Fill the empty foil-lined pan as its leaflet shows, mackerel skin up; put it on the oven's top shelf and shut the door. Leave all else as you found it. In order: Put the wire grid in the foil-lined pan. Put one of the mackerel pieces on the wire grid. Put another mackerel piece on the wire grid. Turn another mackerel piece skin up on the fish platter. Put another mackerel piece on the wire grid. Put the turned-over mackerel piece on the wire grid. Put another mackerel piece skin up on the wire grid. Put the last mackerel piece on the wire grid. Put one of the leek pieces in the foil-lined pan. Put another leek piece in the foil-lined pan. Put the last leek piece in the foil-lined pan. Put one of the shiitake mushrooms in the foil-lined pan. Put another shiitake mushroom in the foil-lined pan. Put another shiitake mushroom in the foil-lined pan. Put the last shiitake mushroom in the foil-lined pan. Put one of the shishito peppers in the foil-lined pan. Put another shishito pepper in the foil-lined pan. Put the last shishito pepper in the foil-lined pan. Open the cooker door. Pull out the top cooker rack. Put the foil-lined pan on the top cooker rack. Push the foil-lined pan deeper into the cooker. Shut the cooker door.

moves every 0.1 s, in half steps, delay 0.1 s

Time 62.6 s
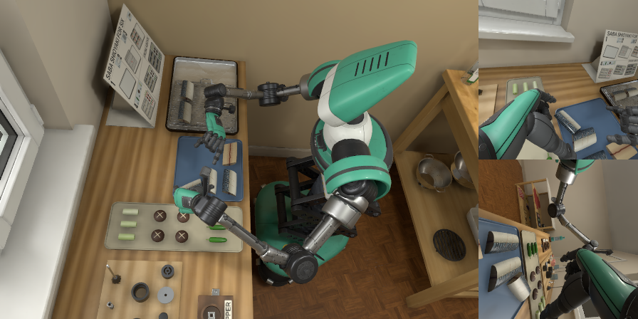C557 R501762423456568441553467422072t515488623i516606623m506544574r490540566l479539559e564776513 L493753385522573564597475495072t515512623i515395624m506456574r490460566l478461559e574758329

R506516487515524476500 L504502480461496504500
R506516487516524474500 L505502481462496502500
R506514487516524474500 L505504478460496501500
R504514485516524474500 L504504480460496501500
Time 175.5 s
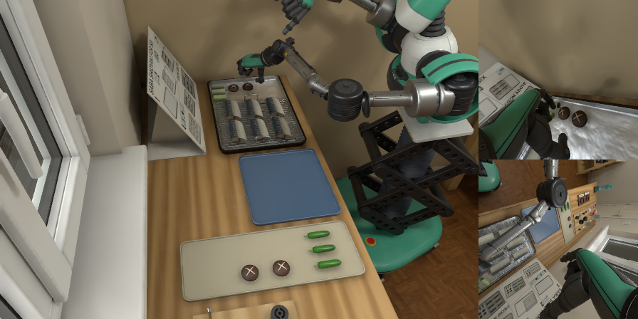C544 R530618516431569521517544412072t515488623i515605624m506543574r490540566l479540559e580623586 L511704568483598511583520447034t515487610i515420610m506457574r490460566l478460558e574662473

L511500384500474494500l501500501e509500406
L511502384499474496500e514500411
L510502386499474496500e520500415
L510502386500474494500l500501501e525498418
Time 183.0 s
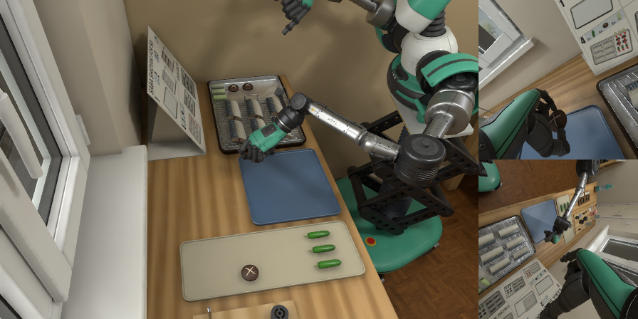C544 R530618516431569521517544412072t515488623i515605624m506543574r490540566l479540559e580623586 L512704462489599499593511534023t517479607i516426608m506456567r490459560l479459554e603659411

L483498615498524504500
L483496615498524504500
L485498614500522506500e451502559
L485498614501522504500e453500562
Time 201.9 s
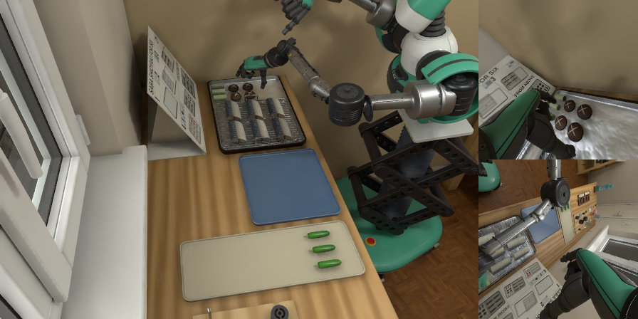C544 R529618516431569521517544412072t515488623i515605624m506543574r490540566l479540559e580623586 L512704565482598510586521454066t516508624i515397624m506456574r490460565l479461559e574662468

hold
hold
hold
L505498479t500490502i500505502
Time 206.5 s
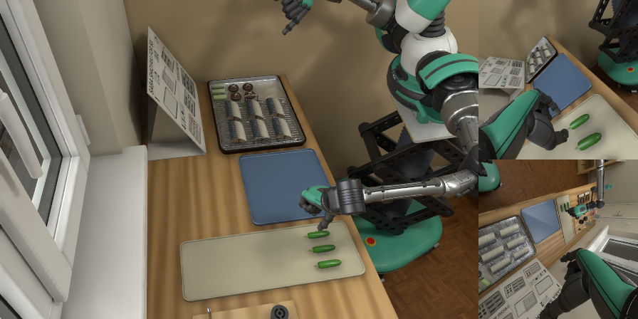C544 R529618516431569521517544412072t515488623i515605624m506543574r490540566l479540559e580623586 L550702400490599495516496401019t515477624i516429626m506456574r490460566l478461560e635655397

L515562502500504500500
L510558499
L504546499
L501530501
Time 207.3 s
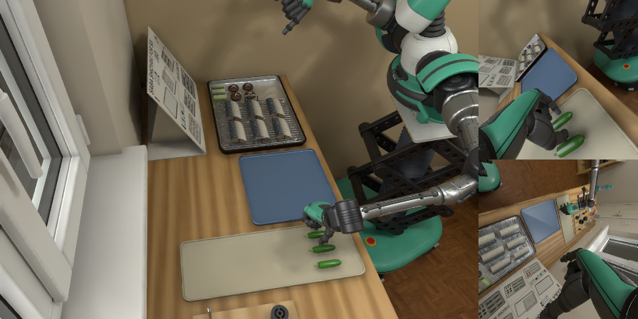C544 R530618516431569521517544412072t515488623i515605624m506543574r490540566l479540559e580623586 L553718401490599496513497401019t515477624i515430625m506456574r490460566l478461560e637656397

Lt500495500i500505500
Lt500495500i500506500
Lt500496500i501506500
Lt500496500i501506500
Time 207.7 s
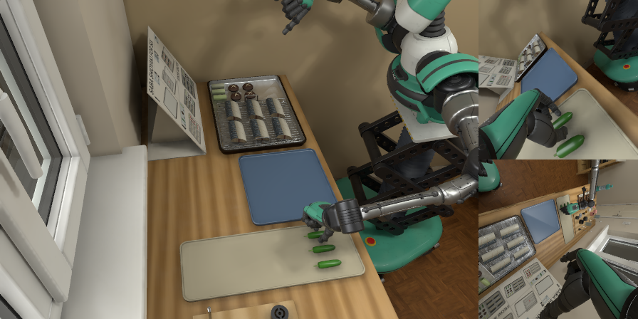C544 R530618516431569521517544412072t515488623i515605624m506543574r490540566l479540559e580623586 L553718401490599496513497401012t515472624i515434626m506456574r490460566l478461560e637656397

Lt500496500i501507500
Lt500496500i501507500
Lt500499500i500504499
Lt500494498i501508497m500500498r500500498l501499499
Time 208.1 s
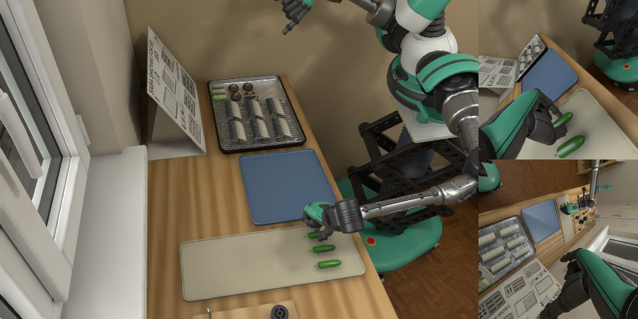C544 R530618516431569521517544412072t515488623i515605624m506543574r490540566l479540559e580623586 L553718401490599496513497401007t515469625i515438627m506456574r490460566l478461560e637656397

Lt501490497i502511496m500500497r500500497l501500497
L500488497m500500497l501500497
L500460500t501489497i502511497m500500497r500500497l501500497
L495430513m500500497r500500497
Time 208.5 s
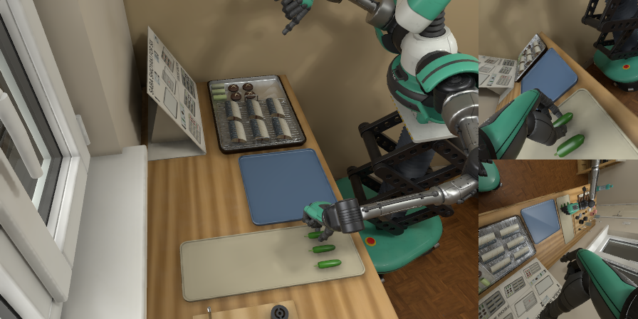C544 R529618516431569521517544412072t515488623i515605624m506543574r490540566l479540559e580623586 L553716401490599495513497401006t515468624i516440626m506456571r490460563l479461557e637656397

L490416536m500500497l501500498
L480428564m500500497r500500497l500500498
L472458591
L467484606m500500497r500499497l500500498
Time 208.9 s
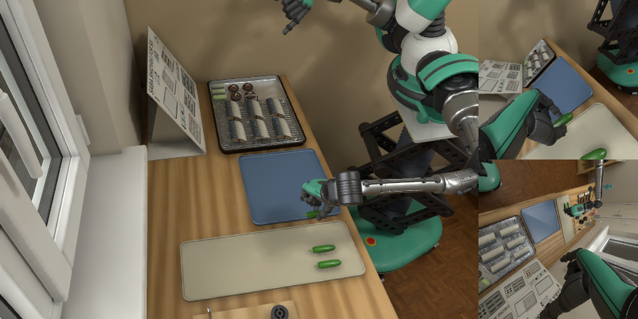C544 R530618516431569521517544412072t515488623i515605624m506543574r490540566l479540559e580623586 L551703407490599495513496401006t515468624i516440626m506456568r490460560l479461554e637655396

L465496610
L465500610m500500497r500499498l500499498
L466500612
L466498612e450504513
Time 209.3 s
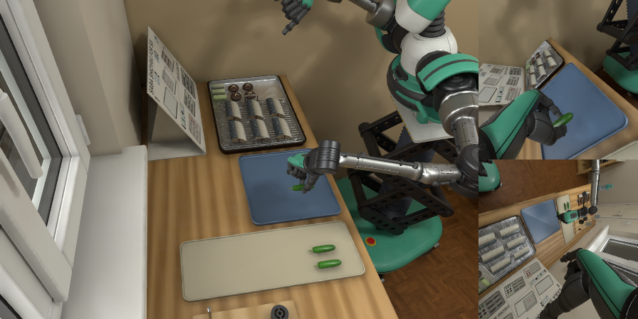C544 R530618516431569522517544412072t515488623i515605624m506543574r490540566l479540559e580623586 L543701432490599494513496401006t515468624i516440626m506456564r490459557l478460552e631656398

L466498612t502489497m500499499r500499499l500499499e445502517
L466498612e441504521
L469500612503500500500e439506525
L472500612i501510497r499498499l500499500
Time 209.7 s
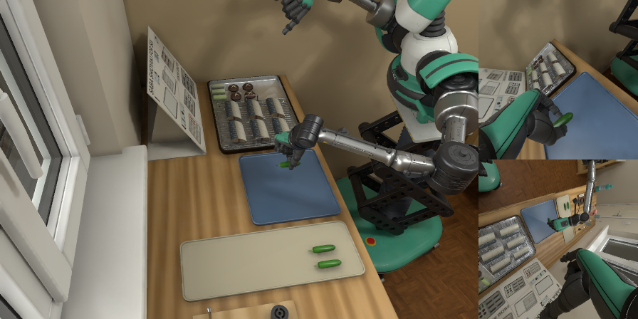C544 R530618516431569521517544412072t515488623i515605624m506543574r490540566l479540559e580623586 L537701452490599494513496401006t515468624i516440626m507455563r490458556l478459551e620657401

L473498613
L478498615
L479498614
L482498614e438498545
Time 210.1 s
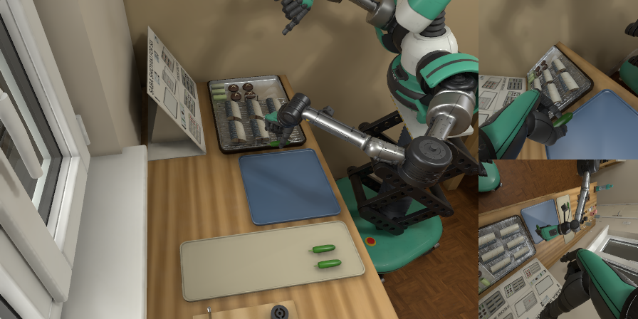C544 R529618516431569522517544412072t515488623i515605624m506543574r490540566l479540559e580623586 L532701478490599495513496401006t516468624i516440626m507455563r490457556l478458551e607659408

L485500614501500501500e440496550
L488498614504500502500e442498553
L490498614e446502557
L492500613506500500500e449502560
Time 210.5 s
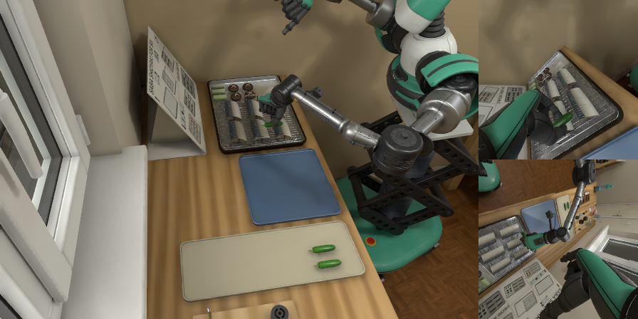C544 R529618516431569521517544412072t515488623i515605624m506543574r490540566l479540559e580623586 L529701498490599496513497401006t516468624i516440626m507455563r490457556l478458551e594659418

L495500616507500502500e453502564
L496500614506500503500e457502566
L499498615506500503500e460500569
L503500613507500502500e463500572
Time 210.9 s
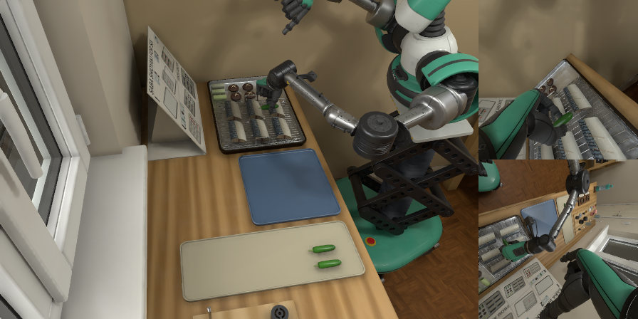C544 R530618516431569521517544412072t515488623i515605624m506543574r490540566l479540559e580623586 L527701524490599499513501401006t516468624i516440626m507455563r490457556l478458551e584659432

L503500613
L505498615506500503500
L506498614506500503500
L506500614507500502500e479498587
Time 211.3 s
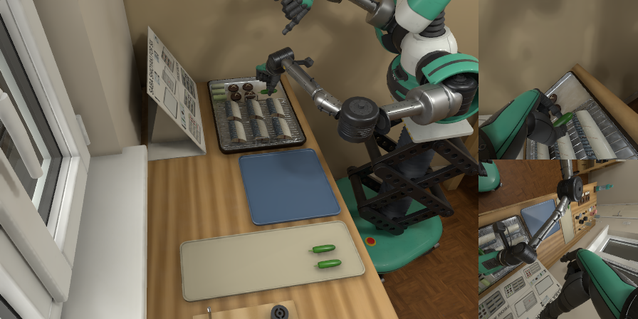C544 R529618516431569521517544412072t515488623i515605624m506543574r490540566l479540559e580623586 L528701548489599503513504401006t516468624i516440626m507455563r490457556l478458551e577659448

L506500614e486494591
L505500615506500503500e491496597
L505500615507498502500e498500599
L504512599
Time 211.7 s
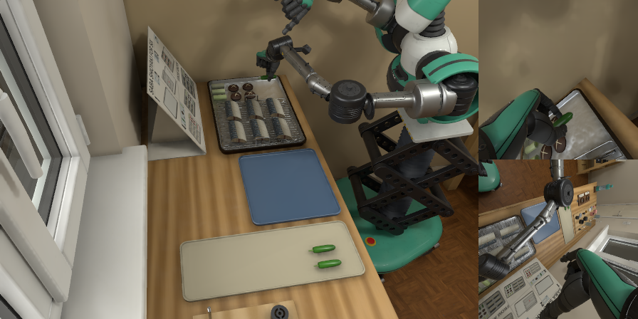C544 R529618516431569522517544412072t515488623i515605624m506543574r490540566l479540559e580623586 L529701571489599506513508401006t516468624i516440626m507455563r490457556l478458551e574658467

L502536568504500502500
L501544537
L498528513
hold
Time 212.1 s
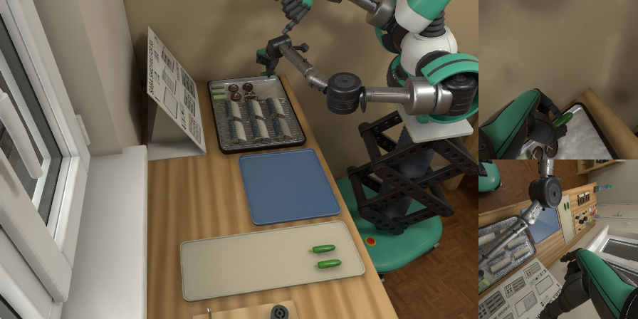C544 R529618516431569521517544412072t515488623i515605624m506543574r490540566l479540559e580623586 L530707584489599508513510401006t516468624i516440626m507455563r490457556l478458551e575662481

hold
L501500499
hold
hold
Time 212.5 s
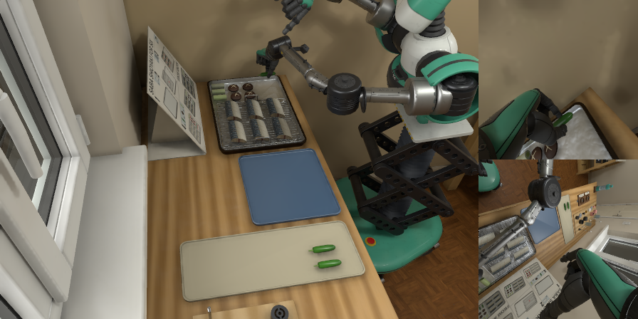C544 R530618516431569521517544412072t515488623i515605624m506543574r490540566l479540559e580623586 L530708584488599509513510401006t516468624i516440626m507455563r490457556l478458551e575662481

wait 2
L500518500
L501534501
L501540501
L501532501
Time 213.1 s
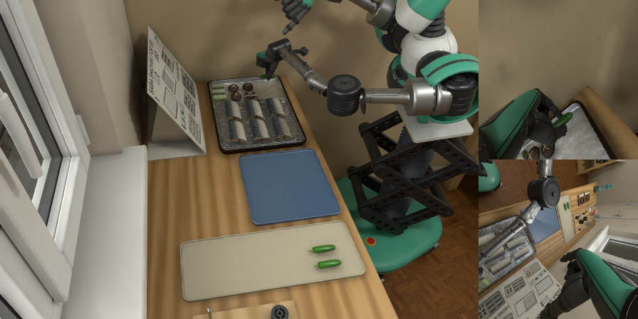C544 R530618516431569521517544412072t515488623i515605624m506543574r490540566l479540559e580623586 L530711584488599509513510401006t516468624i516440626m507455563r490457556l478458551e575664482

L500528500
L503526500t500492498i501508498
L500516500t500497499i500503499
Lt500501500i500499500
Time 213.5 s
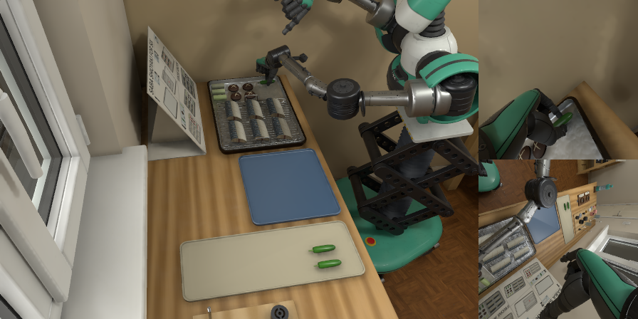C544 R529618516431569521517544412072t515488623i515605624m506543574r490540566l479540559e580623586 L530717585488599509513510401006t516468624i516440626m507455563r490457556l478458551e576667482

Lt500501500i500499500
Lt500502500i500499500
Lt500503500i500498499
Lt500506500i500494499m500500502r500501501l500501501
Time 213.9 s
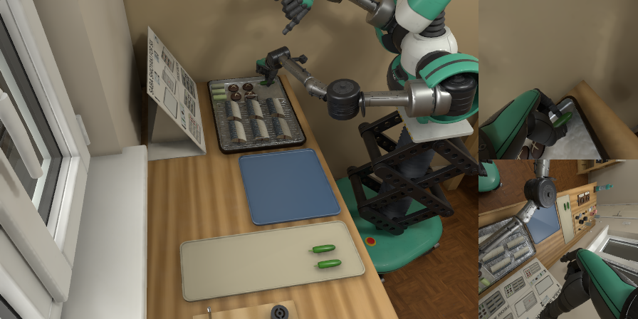C544 R530618516431569521517544412072t515488623i515605624m506543574r490540566l479540559e580623586 L530718585488599509513510401008t515469624i515437626m507455563r490457556l478458551e576668482

Lt500507500m500499504r500501502l500500503
Lt500507501i500498500m500500505r500502506l500501504
Lt500506501m500502507r500501504l501502506
L501496499t500505501r500501507
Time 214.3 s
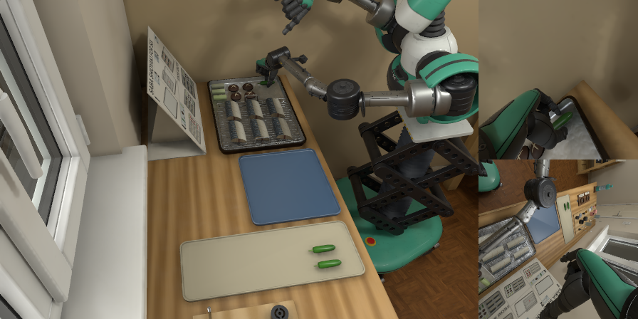C544 R530618516431569521517544412072t515488623i515605624m506543574r490540566l479540559e580623586 L530718585488599509513510401015t515473624i515432625m507454566r490458557l477458553e576668482

L501472499m500501504l501500502e496480496
L500442497r500501503l501500502e493466490
L500416479t500497500m500500502r500500502e490458471
L499416455t500496500e490462450
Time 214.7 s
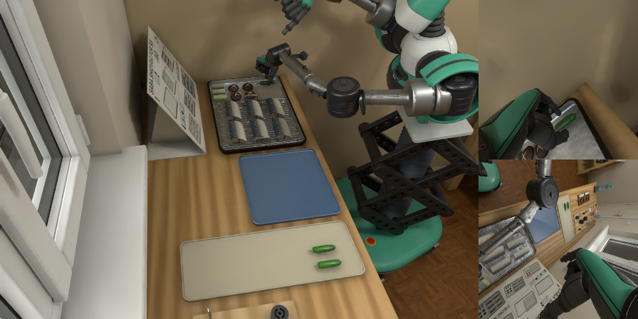C544 R529618516431569521517544412072t515488623i515605624m506543574r490540566l479540559e580623586 L530712584488599509513510401018t515478625i516433625m507457572r490460565l478460558e575664481

L497440422t500496500e492474420
L496474398e499492401
L497494384
L497500384
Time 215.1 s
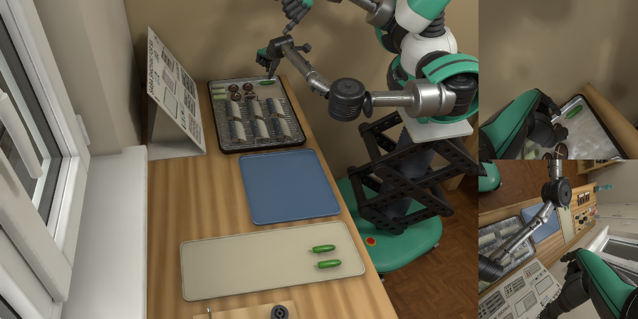C544 R530618516431569521517544412072t515488623i515605624m506543574r490540566l479540559e580623586 L530700571487599509513511401014t515474625i516433625m507457574r490459566l479460559e574659467

L497502384
L497502384e527506405
L497502384e533504408
L497500384e538504414
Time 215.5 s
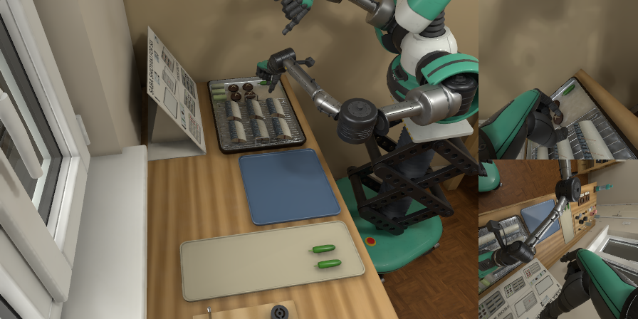C544 R529618516431569521517544412072t515488623i515605624m506543574r490540566l479540559e580623586 L529700550488599509513511401014t515473625i516433625m507457574r490459566l479460559e578661446

L498502382e542508418
L498502382e546504423
L501504383499500499500
L504500383
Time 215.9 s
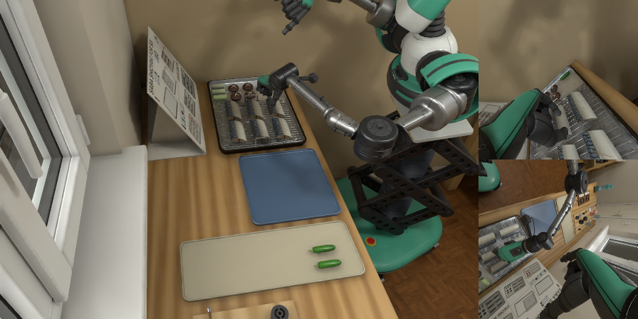C544 R529618516431569521517544412072t515488623i515605624m506543574r490540566l479540559e580623586 L528700527488599509513511401014t515473625i516433625m507457574r490459566l479460559e586662429

L507502383
L510502383
L511502384e561494445
L514502385t500503500i500498500
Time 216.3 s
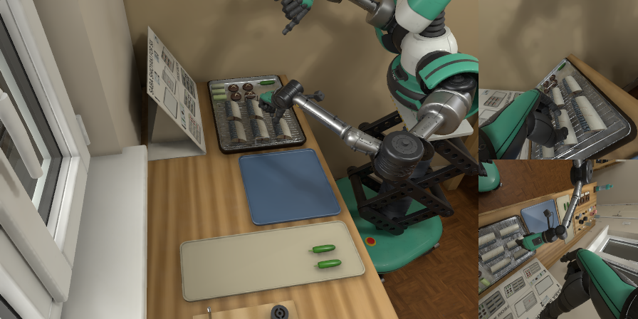C544 R530618516431569521517544412072t515488623i515605624m506543574r490540566l479540559e580623586 L529701500488599509513511401014t515473625i516433625m507457574r490459566l479460559e597663416

L514500385497500500500i500497500
L515502386
L518500386496500498500
L519502388494500497500
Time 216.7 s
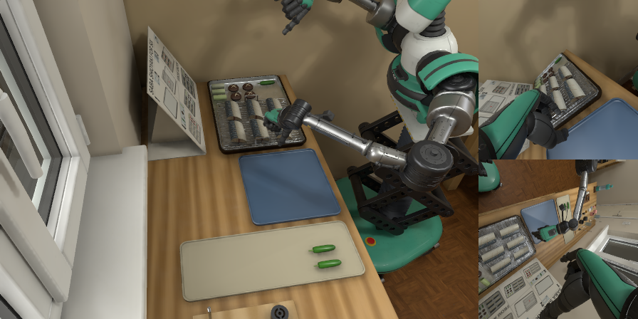C544 R530618516431569521517544412072t515488623i515605624m506543574r490540566l479540559e580623586 L532701477487599509513510401018t515476625i516430625m507457574r490459566l479460559e610662406

L519500388493500498500i499500500
L522502388493500498500
L524500386494500500500
L525500388494500500500
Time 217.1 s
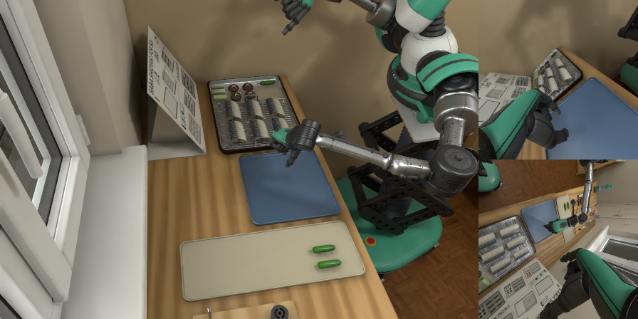C544 R529618516431569521517544412072t515488623i515605624m506543574r490540566l479540559e580623586 L535701457488599505513507401018t515476625i515430625m507457574r490459566l479460559e620660401

L525500388493500498500
L526500389494500497500
L526500389494500497500
L528500391494500500500
